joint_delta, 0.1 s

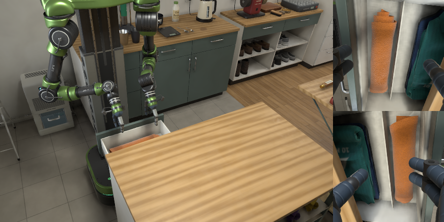R joints -63 -29 131 -46 -78 -117, 288 -50 843, 20 0 -98, -98 1 -20, 57, tips 0 -38 146, 12 36 147, -12 36 147. L joints -28 -38 138 -21 -62 -148, 291 153 842, 4 0 -100, 100 -1 4, 99, tips 0 59 146, 12 -58 147, -12 -58 147. Torso joints 617. Base. Camera 1448 -376 1901, -69 37 -62, 46 89 2

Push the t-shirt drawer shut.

R492498502495496506501t500500500i500500500m500500500 L495495503496502506501t500500500i500500500m500500500 B456500500
